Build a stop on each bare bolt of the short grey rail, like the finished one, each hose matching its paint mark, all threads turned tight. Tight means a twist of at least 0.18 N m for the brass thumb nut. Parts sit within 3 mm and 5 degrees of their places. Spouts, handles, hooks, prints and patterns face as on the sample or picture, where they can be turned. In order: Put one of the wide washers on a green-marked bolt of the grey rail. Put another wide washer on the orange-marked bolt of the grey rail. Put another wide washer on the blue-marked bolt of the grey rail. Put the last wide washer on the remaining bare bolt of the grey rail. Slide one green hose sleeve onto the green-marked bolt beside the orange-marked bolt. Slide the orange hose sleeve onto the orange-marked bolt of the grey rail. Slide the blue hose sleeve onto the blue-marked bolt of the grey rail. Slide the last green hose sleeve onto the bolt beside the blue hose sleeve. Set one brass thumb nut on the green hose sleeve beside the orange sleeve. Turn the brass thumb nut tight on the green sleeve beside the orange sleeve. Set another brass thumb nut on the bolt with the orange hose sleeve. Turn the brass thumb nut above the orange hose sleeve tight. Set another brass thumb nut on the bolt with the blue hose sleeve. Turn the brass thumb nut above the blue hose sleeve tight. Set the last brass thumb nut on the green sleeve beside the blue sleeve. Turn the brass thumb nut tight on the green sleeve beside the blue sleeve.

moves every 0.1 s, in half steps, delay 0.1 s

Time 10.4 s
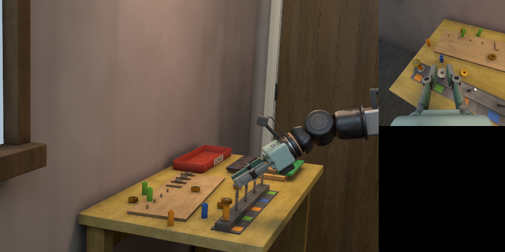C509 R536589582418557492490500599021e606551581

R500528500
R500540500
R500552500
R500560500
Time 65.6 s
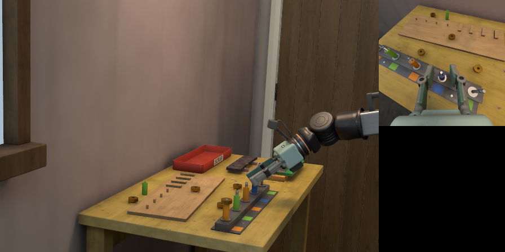C509 R550597621421560493491500600037e616556613

R380466502502506504500
R365480502500506504500
R358490501500506504500
R356498502500506504500
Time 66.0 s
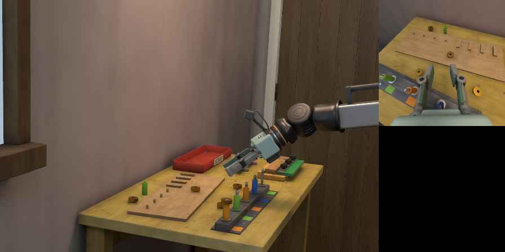C509 R531591621420559495494500600037e601552613

R358502501499506503500
R358508501499506503500
R358510501499506503500
R358512501500506504500
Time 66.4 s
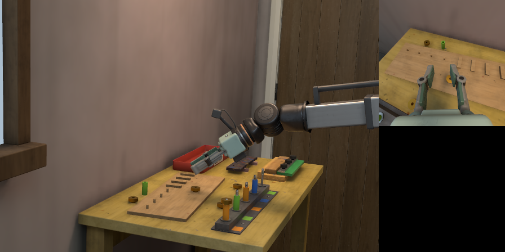C509 R508591621419558497497500600037e580554614

R360514502500506504500
R371516502502506504500
R387516503
R415516501501504502500
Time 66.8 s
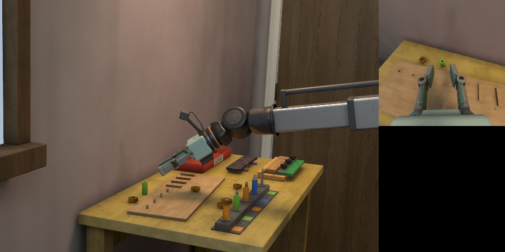C509 R487594622418557500500500600037e559557613

R439516501
R465514501
R482512499
hold
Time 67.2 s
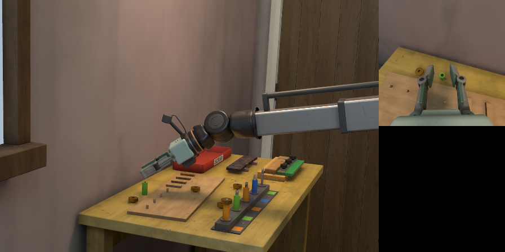C509 R477596622417556501502500600037e548559613

hold
R500502500
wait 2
R500514500
R500528500
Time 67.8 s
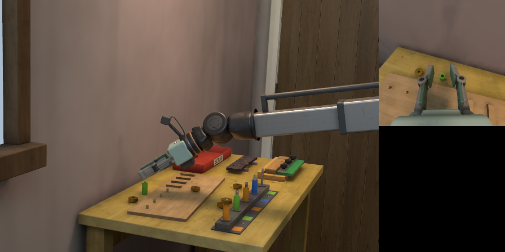C509 R477597622417556501502500600037e547560613

R500540500
R500544500
R500536500
R500526500
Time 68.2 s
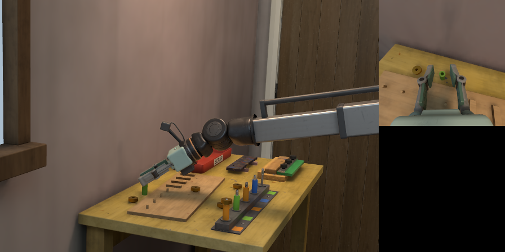C509 R477602622417556501502500600037e547565613

hold
hold
R500502500
R500500500500500500473
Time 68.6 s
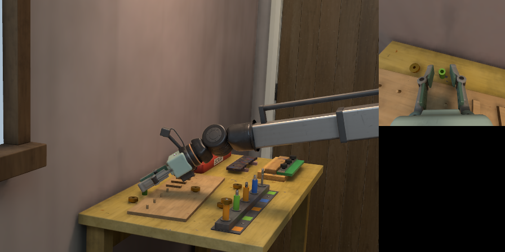C509 R477605622417556501502500600037e547568613

hold
hold
hold
hold
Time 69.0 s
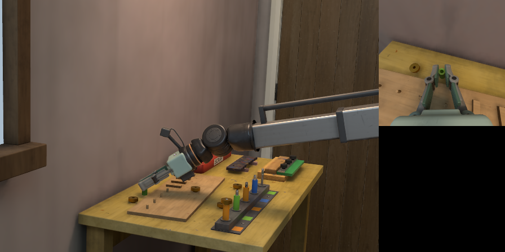C509 R477605622417556501502500600013e547568613

hold
R500500500500500500496
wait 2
R503490501
R508478503
R532462507
R561452514
R593448521
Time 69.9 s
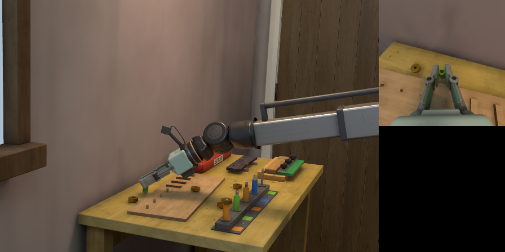C509 R478602622417556501502500600013e548565613

R613448526
R627454528
R631458528
R635462531
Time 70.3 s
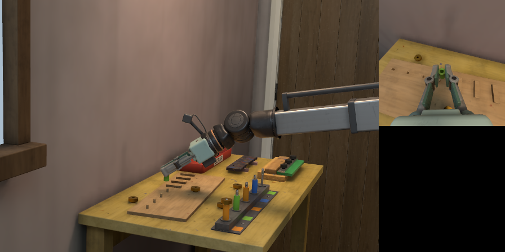C509 R491595625417556501502500600013e564558616

R634464529
R635468531
R637468530
R637470530
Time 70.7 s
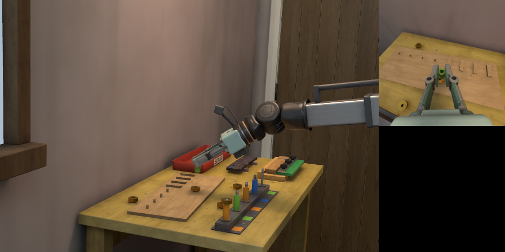C509 R515589630417556501502500600013e584553619

R637472530
R637476530
R635480531500502500500
R625486529
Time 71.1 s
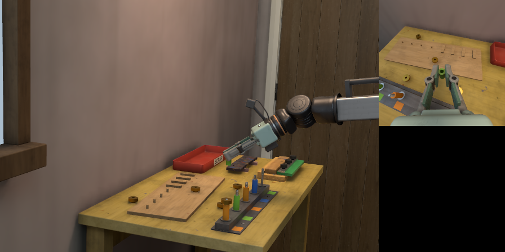C509 R536584635417556501502500600013e604548622

R609494523
R583506517
R557514514
R532516507
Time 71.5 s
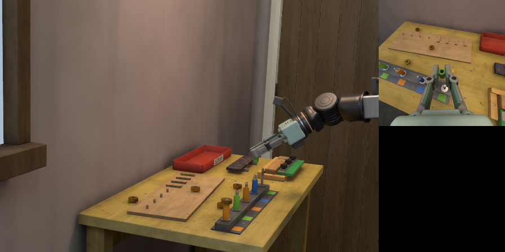C509 R554583639417556502502500600013e621547624

R515514504
hold
hold
R500502500
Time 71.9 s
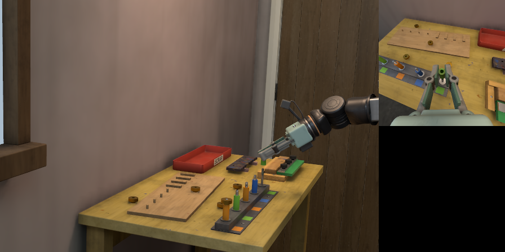C509 R558585640417556502502500600013e625548624

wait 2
R500506500
R500514500
R500522500
R500528500
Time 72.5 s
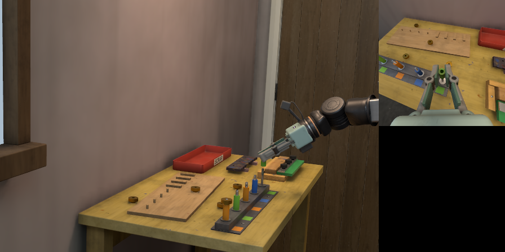C509 R558586640417556502502500600013e625549624

R500540500
R500554500
R500560500
R500554500
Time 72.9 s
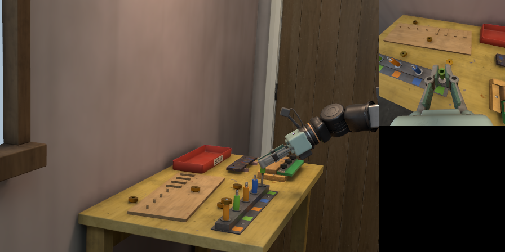C509 R558590640417556502502500600013e625554625

R500542500
R500526500
R500516500
hold
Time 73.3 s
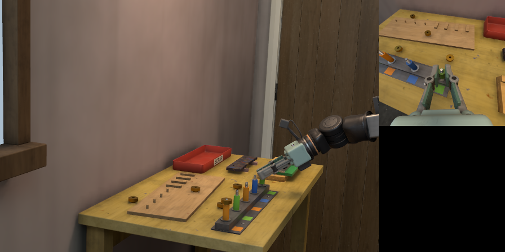C509 R558598640417556502502500600013e625560625

hold
hold
R500500500500500500523
hold
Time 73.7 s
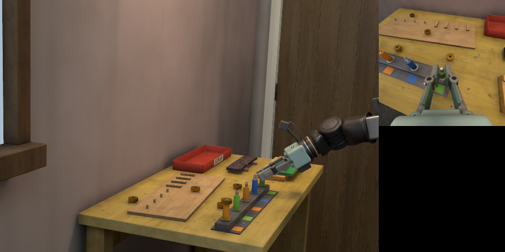C509 R558600640417556502502500600013e625561625

hold
hold
hold
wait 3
R500488500500500500505
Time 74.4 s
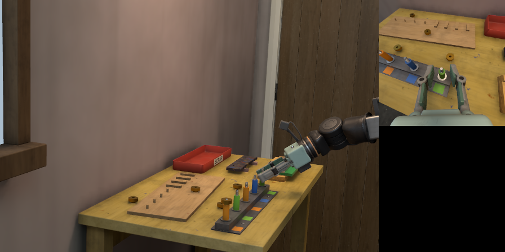C509 R558600640417556502502500600036e625561625

R497472499
R489450496
R478436490
R453446480500498500500
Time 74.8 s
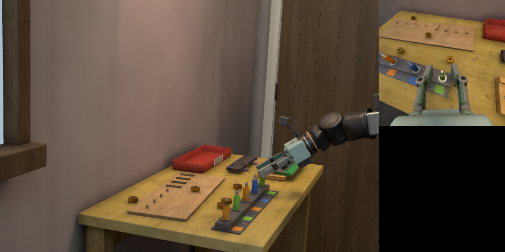C509 R557595640417556502502500600041e624558625

R429468469
R400494460500496500500
R379508452
R368516446500496500500
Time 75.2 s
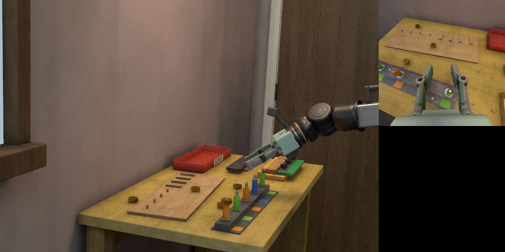C509 R549590636417556501502500600041e616553622

R363518441
R361518440500496500500
R361518440
R361518440500496500500
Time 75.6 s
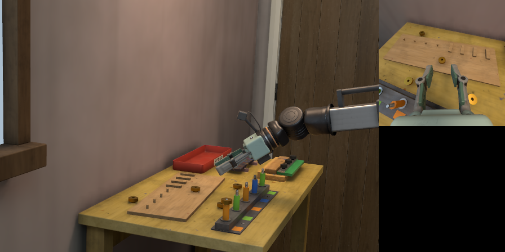C509 R525593626417556500499500600041e597555617

R362518442500496500500
R362518442
R362520442499496503500
R361522440
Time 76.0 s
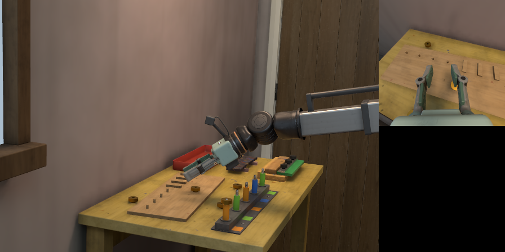C509 R503596617418556498498500600041e576558611

R363522441500496500500
R372522446500496500500
R387522450
R411520464
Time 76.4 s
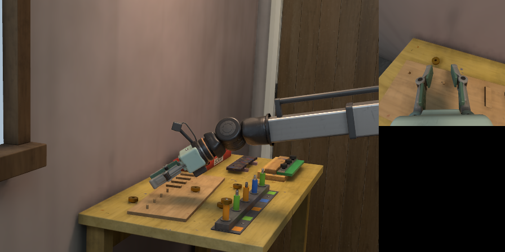C509 R482599608417556496496500600041e555562604

R435518473500498500500
R460514485
R478510490
R491506495
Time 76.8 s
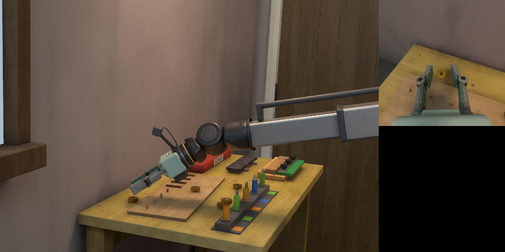C509 R472602604417556496495500600041e543564601

hold
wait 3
R500510500
R500520500
R500528500
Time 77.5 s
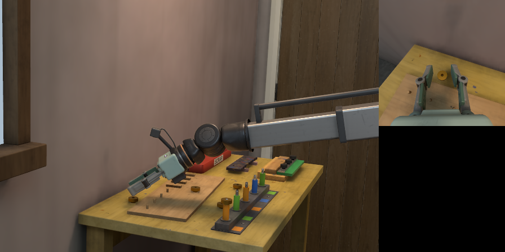C509 R471603604417556496495500600041e542565600

R500530500
R500524500
R500516500
hold
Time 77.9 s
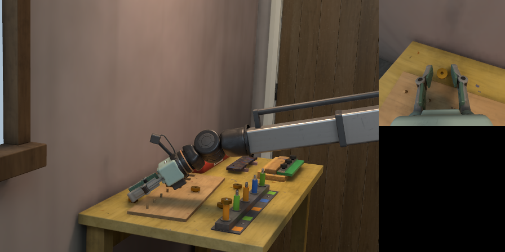C509 R471607604417556496495500600041e542569600

hold
hold
R500500500500500500472
hold
hold
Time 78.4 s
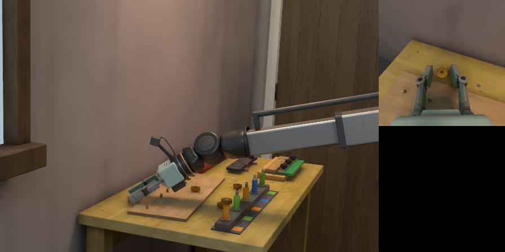C509 R471608604417556496495500600041e542570600

hold
hold
hold
hold
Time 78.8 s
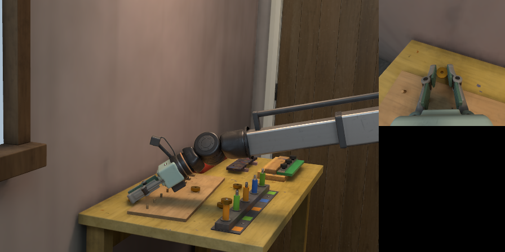C509 R471608604417556496495500600024e542570600

hold
R504488498
R511474495500498500500
R536456488500496500500
R567446478500492500500
R600444468500488500500
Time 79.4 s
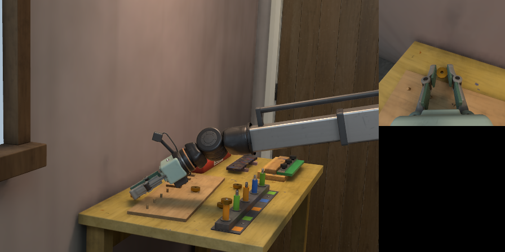C509 R474604603417556495494500600024e543567600

R620448461500486500500
R631452456500484500500
R637458453500484500500
R639462452500484500500
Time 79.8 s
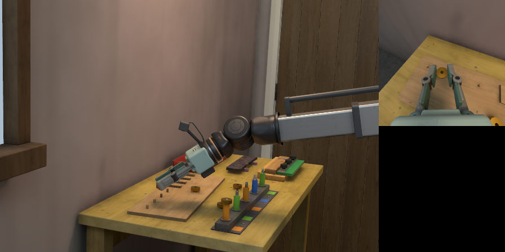C509 R492596597418556489486500599024e560560598

R641464453500484500500
R641466453500482500500
R639468454498482501500
R631474456500484500500
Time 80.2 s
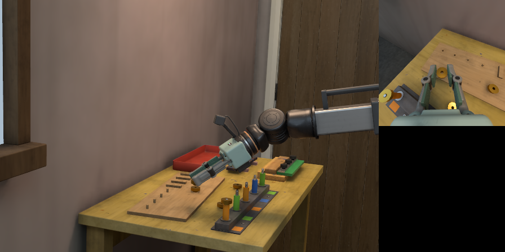C509 R514590590419556482478500597024e581554594

R620480459500486500500
R595490468500488500500
R571498477
R542504485
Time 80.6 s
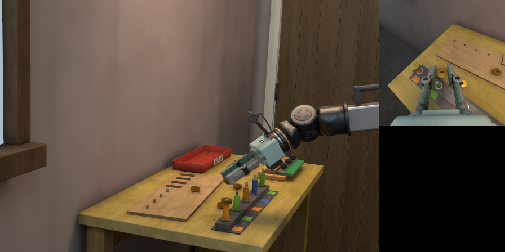C509 R532587583421556476471500596024e599550591

R521508493
R507506497500498500500
hold
hold
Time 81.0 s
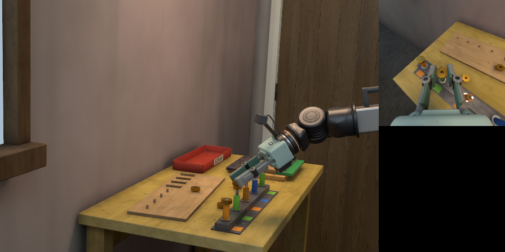C509 R536588582421556474469500595024e604551590

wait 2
R500506500
R502512499
R500520500
R500522500
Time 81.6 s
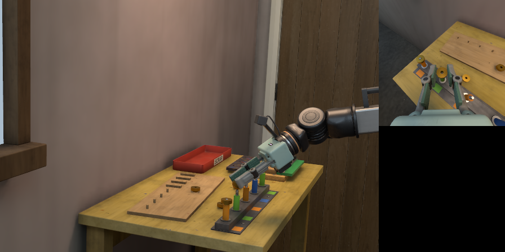C509 R536589582421556474469500595024e604552590

R500520500
R500516500
hold
hold
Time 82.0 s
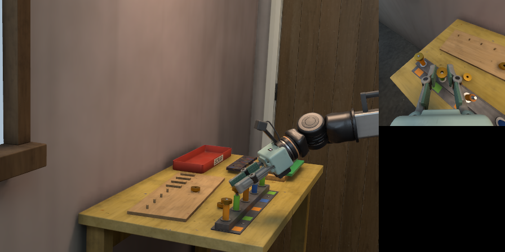C509 R536592582421556474469500595024e604554590

R500502500
hold
hold
R500502500500500500510
hold
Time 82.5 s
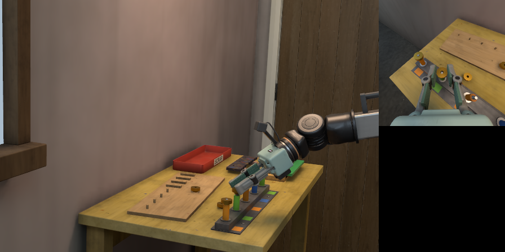C509 R536592582421556474469500595024e604555590

hold
hold
R500500500502498495500
R500500500505494487500
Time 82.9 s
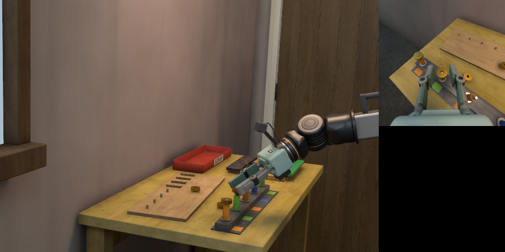C509 R536593582421556474469500595034e604555590

R497500499508488479500
R497500499513482470500
R497502499515478465500
R498500501518478461500
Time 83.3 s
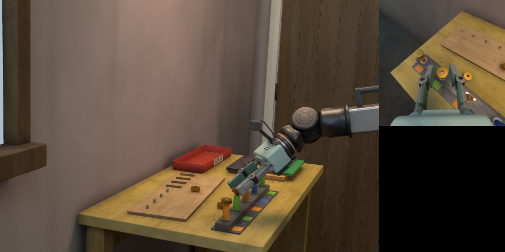C509 R536593582428563472464500593034e600552591

R498500501519478460500
R498500501521478460500
R498502501521476460500
R498502501522476461500
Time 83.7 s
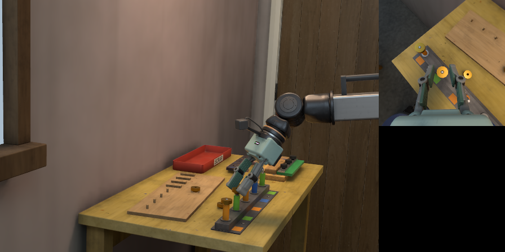C509 R536593582449581472451499587034e590544591

R498502501523476463500
R499500498525476464500
R499500498525478464500
R500500500528478465500
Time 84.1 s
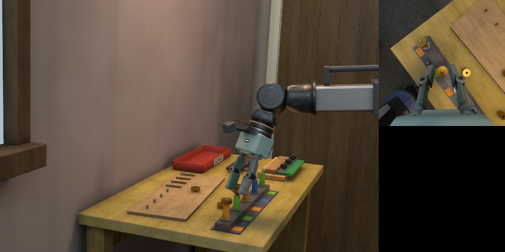C509 R535593582470593478440500580034e578539589

R498500501528478465500
R498500501529476467500
R498500501528478470500
R499502498525480473500
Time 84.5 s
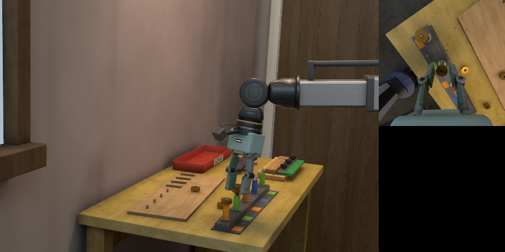C509 R535593582489599490431500572034e567536584

R500500500520462482500
R500500500513426490500
R500500500507392497500
R500500500502368499500
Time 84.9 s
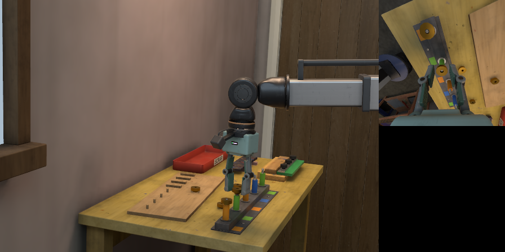C509 R535593582499600499419500559034e560535579

R500500500500358500500
R500500500500354500500
R500500500500354500500
R500500500500354500500
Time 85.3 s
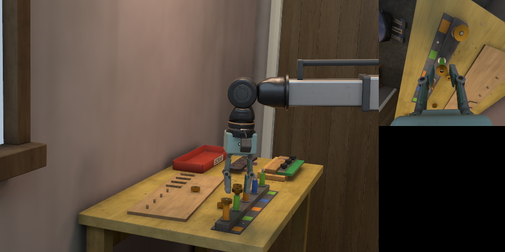C509 R535593582500600500402500482034e560535578

R500500500500354500500
R500500500500354500500
R500500500500354500500
R500500500500354500500
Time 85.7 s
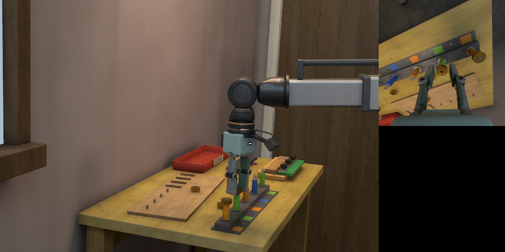C509 R535593582500600500443500418034e560535578

R500500500500354500500
R500500500500354500500
R500500500500354500500
R500500500500354500500
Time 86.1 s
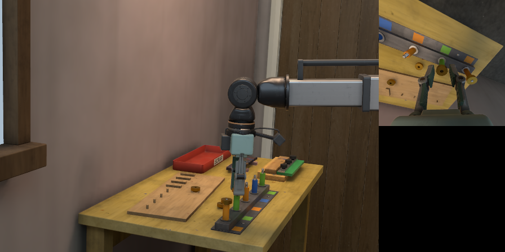C509 R535593582500600500508500400034e560535578

R500500500500352500500
R500500500500352500500
R500500500500352500500
R500500500500354500500
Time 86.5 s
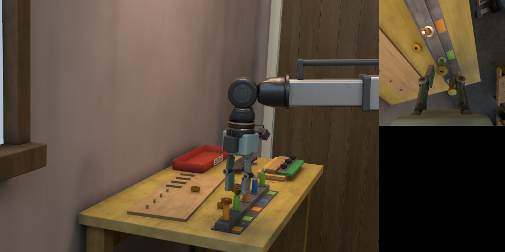C509 R535593582500600500582500443034e560535578

R500500500500354500500
R500500500500354500500
R500500500500354500500
R500500500500354500500
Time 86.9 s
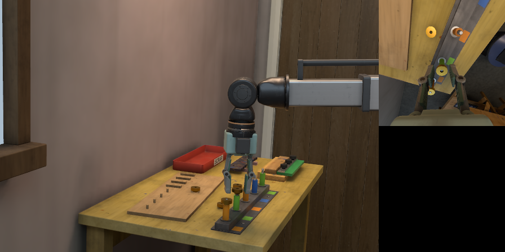C509 R535593582500600500599500517034e560535578

R500500500500354500500
R500500500500354500500
R500500500500376500500
R500500500500418500500
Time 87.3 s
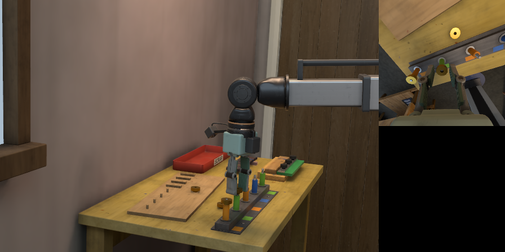C509 R535593582500600500558500581034e560535578

R500500500500458500500
hold
hold
hold
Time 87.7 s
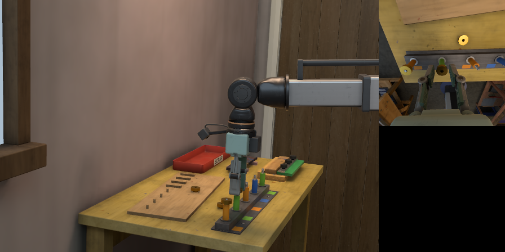C509 R535593582500600500535500594034e560535578

hold
R500500500500546500479
R500500500500592500500
R500500500500632500500
